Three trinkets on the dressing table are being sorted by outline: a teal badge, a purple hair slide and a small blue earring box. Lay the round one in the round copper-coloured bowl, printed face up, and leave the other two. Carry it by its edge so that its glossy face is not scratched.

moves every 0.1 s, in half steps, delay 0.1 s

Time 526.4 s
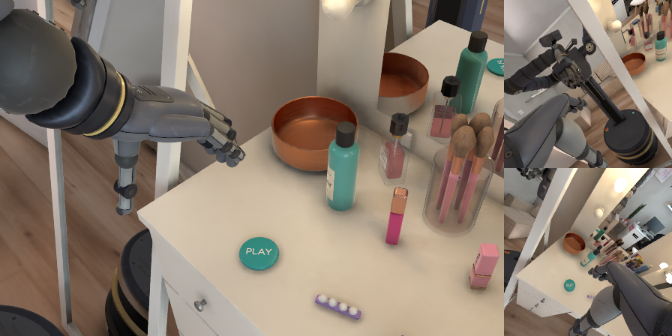C544 R474601354500600500575500566096t515488623i521606624m504606625r487607622l472604602e416492305 L422591426500600500425500434096t515512623i521394624m504394625r487393622l472396602e361542479

hold
Rm500498500
Ri498500500m500481499r500489501l500498501
Ri496500500m500456485r500458494l502476507
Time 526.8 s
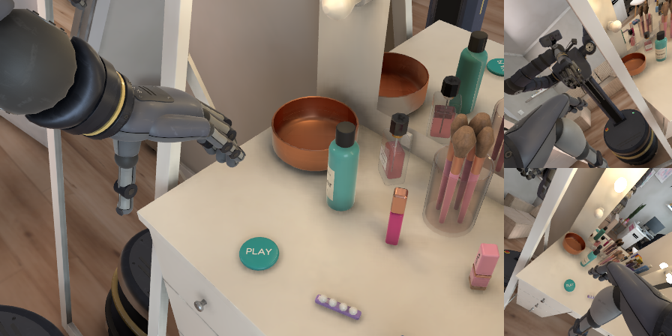C544 R474601354500600500575500566096t515488623i521606624m504604625r487606622l472604602e416492305 L422592426500600500425500434096t515512623i521394624m504394625r487393622l472396602e361542479

Ri495500500m502446462r502437467l506446496
Rm502460457r503451448l507440468
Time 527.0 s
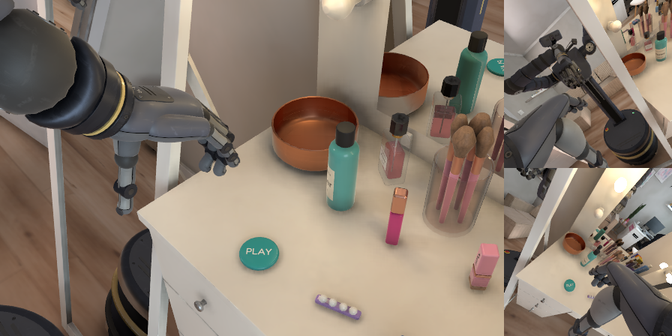C544 R474601354500600500575500566085t515488623i518605624m504571617r487575620l473588608e416492305 L422592426500600500425500434096t515512623i521394624m504394625r487393622l472396602e361542479

Ri498500500m502484470l505463455
Rl501490466
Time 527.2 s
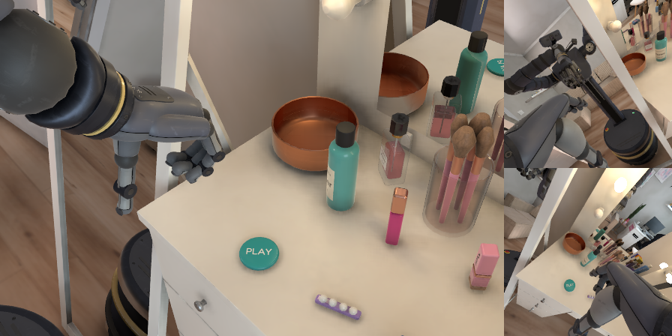C544 R474601354500600500575500566072t515488623i516604624m506545585r490540580l478541585e416492305 L422592426500600500425500434096t515512623i521394624m504394625r487393622l472396602e361542479

Rm500499494l500500486
Rm500500496r500501495l500501494
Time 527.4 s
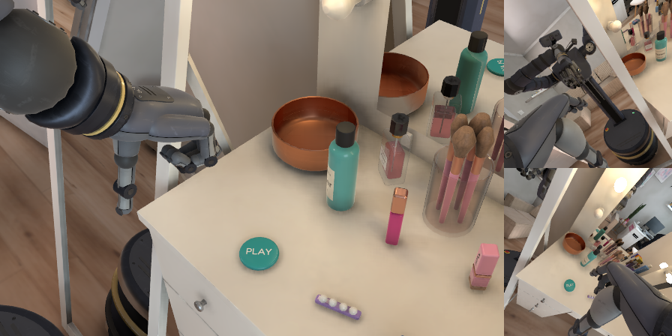C544 R474601354500600500575500566072t515488623i515605624m506544578r490540571l478538564e416492305 L422592426500600500425500434096t515512623i521394624m504394625r487393622l472396602e361542479

Rm500500497
R504500503500500498500
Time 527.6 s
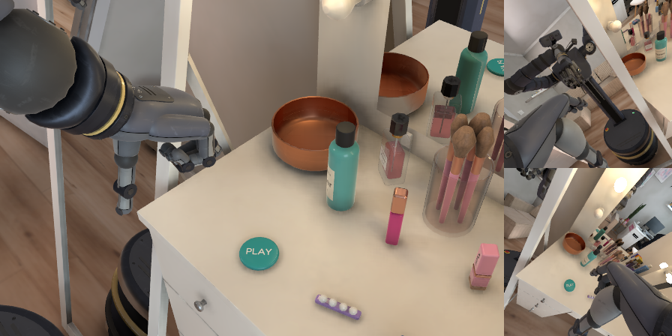C544 R474601354500600500575500566072t515488623i515606624m506544575r490540568l478539561e416492305 L422592426500600500425500434096t515512623i521394624m504394625r487393622l472396602e361542479

R511502508501498496500r500500499
R520504514501496492500
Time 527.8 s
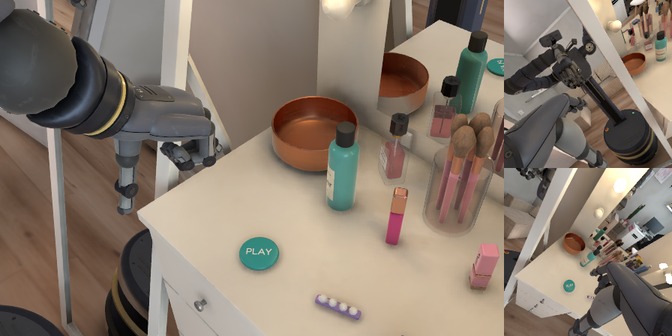C544 R474601354501600500575499566072t515488623i515606624m506544575r490541566l479539560e416493305 L422591426500600500425500434096t515512623i521394624m504394625r487393622l472396602e361542479

R526506516504496490500
R531506519504496488500e527542458
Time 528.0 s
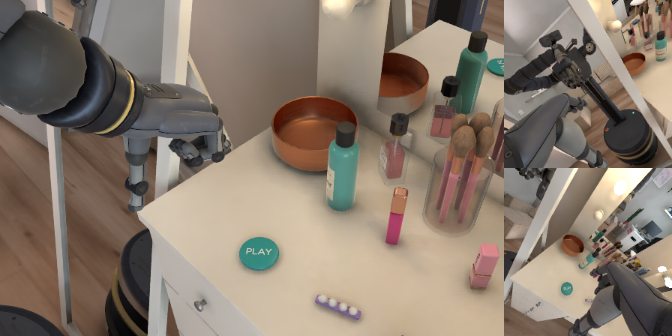C544 R478602357505600501573495568072t515488623i515606624m506544575r490541566l479539560e419496301 L422592426500600500425500434096t515512623i521394624m504394625r487393622l472396602e361542479

R535506522502498486500e530552452
R538508525503498484500e535562451
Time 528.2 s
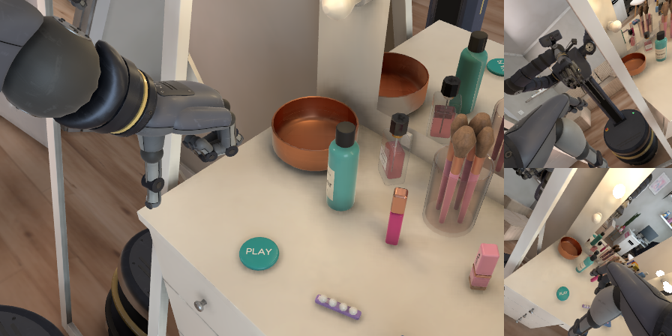C544 R481602358508600502572492568072t515488623i515606624m506544575r490541566l479539560e421499299 L422591426500600500425500434096t515512623i521394624m504394625r487393622l472396602e361542479

R540510525503498484500e535572451
R541508523502500486500e535582451
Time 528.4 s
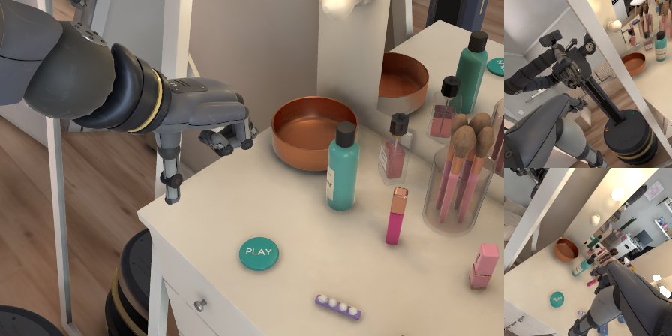C544 R485603361514599503571487569072t515488623i515606624m506544575r490541566l479539560e425505294 L422591426500600500425500434096t515512623i521394624m504394625r487393622l472396602e361542479

R539510521502502490500e534592453
R538510517499504492500e532600457
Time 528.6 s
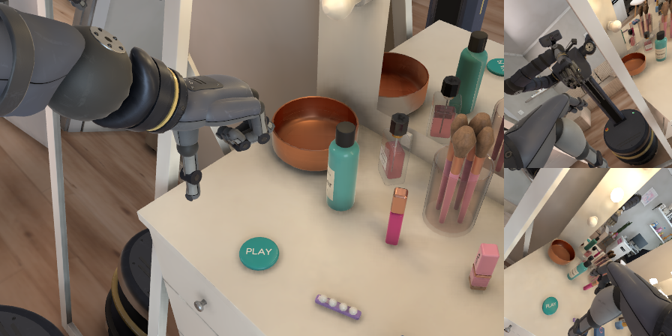C544 R490604364519598504571484569072t515488623i515606624m506544575r490541566l479539560e429514289 L422592426500600500425500434096t515512623i521394624m504394625r487393622l472396602e361542479

R532514514499504494500e529606462
R527516511498504498500e525608472
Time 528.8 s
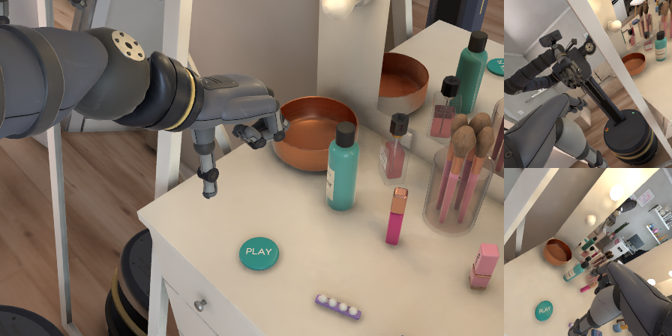C544 R494606365521598503572482568072t515488623i515606624m506544575r490541566l479539560e432525284 L422592426500600500425500434096t515512623i521394624m504394625r487393622l472396602e361542479

R521520508497504504500e520610477
R513524506497502508500e516610487
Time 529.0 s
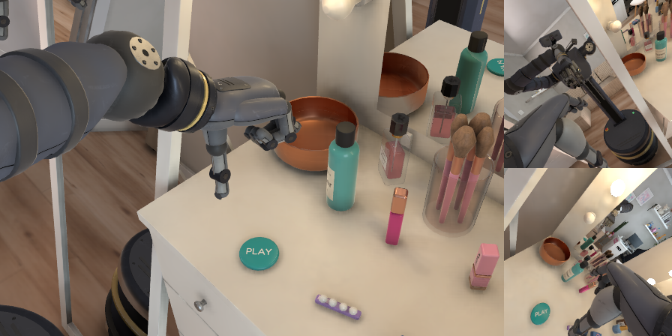C544 R497608367520598502573484566072t515488623i515606624m506544575r490541566l479539560e436542280 L422592426500600500425500434096t515512623i521394624m504394625r487393622l472396602e361542479

R507524505496500510500e510606489
R502526502496498512500
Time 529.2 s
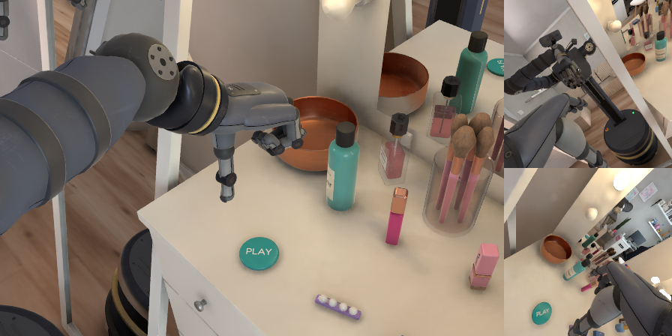C544 R498610367517598501574486566072t515488623i515606624m506544575r490541566l479539560e437548279 L422592426500600500425500434096t515512623i521394624m504394625r487393622l472396602e361542479

R496528501498496512500
R491526503500496514500e499574506
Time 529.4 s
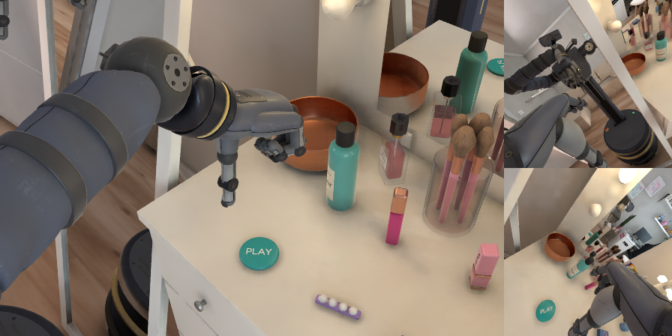C544 R498614367512599500573492568072t515488623i515606624m506544575r490541566l479539560e437564279 L422592426500600500425500434096t515512623i521394624m504394625r487393622l472396602e361541479

R489522502500494514500e498572510
R487520504500494512500e496562510
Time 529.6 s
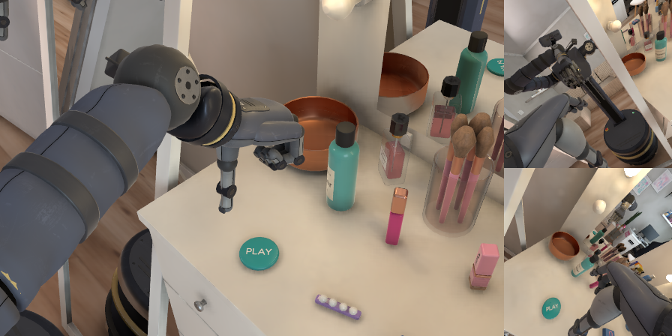C544 R496616367507600500573495569072t515488623i515606624m506544575r490541566l479539560e437568279 L422592426500600500425500434096t515512623i521394624m504394625r487393622l472396602e361542479

R489516502498494510500e496546510
R492512501499496508500e497536508
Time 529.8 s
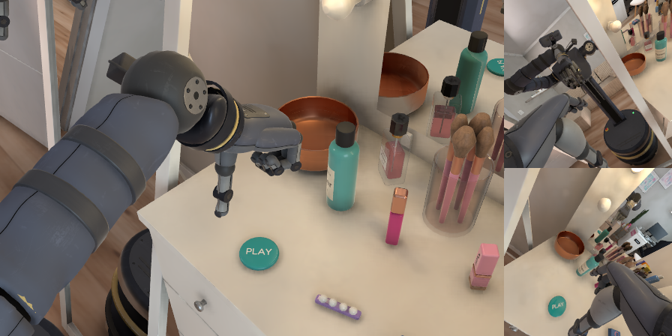C544 R495618368503600500571498570072t515488623i515606624m506544575r490541566l479539560e437575281 L422592426500600500425500434096t515512623i521394624m504394625r487393622l472396602e361542479

R494506501501498504500e497518504
Re498508502
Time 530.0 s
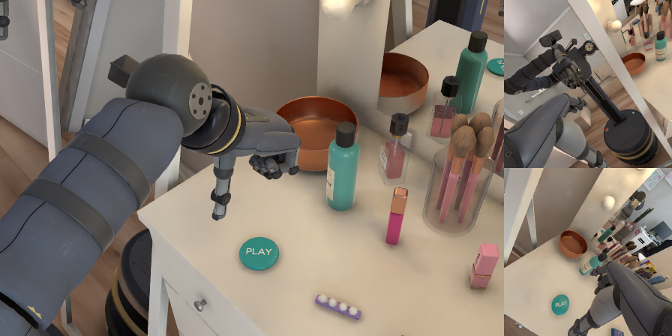C544 R494620368500600500570500571072t515488623i515606624m506544575r490541566l479539560e437579282 L422592426500600500425500434096t515512623i521394624m504394625r487393622l472396602e361542479

hold
hold
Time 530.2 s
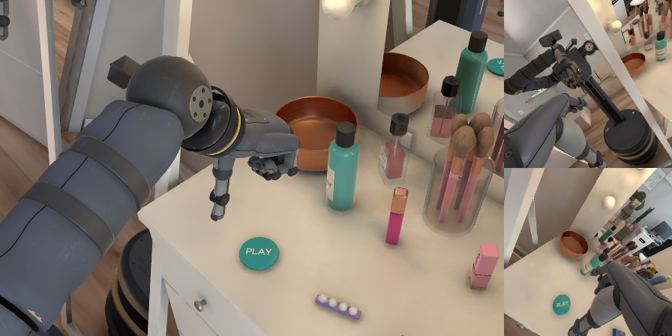C544 R494620368500600500570500571072t515488623i515606624m506544575r490541566l479539560e436580282 L422591426500600500425500434096t515512623i521394624m504394625r487393622l472396602e361542479

hold
R500520500500498500500t500502500i500499500
R500538500t500510502i500491502
